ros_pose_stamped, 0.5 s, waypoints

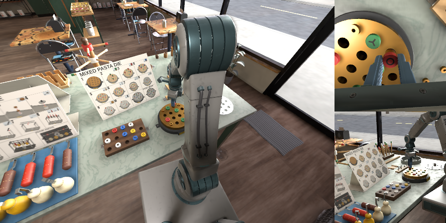R 474 -65 88, 0 0 -100, 81 -59 0, 24. Camera -4 127 627, 61 -19 -77, -30 -95 0
pose: {position: {x: 0.4739, y: -0.0651, z: 0.0884}, orientation: {x: -0.892, y: -0.452, z: 0.000, w: 0.002}}
gripper: {position: 0.0243}

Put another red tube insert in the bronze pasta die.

pose: {position: {x: 0.4739, y: -0.0656, z: 0.0654}, orientation: {x: -0.892, y: -0.452, z: 0.000, w: 0.002}}
gripper: {position: 0.0104}
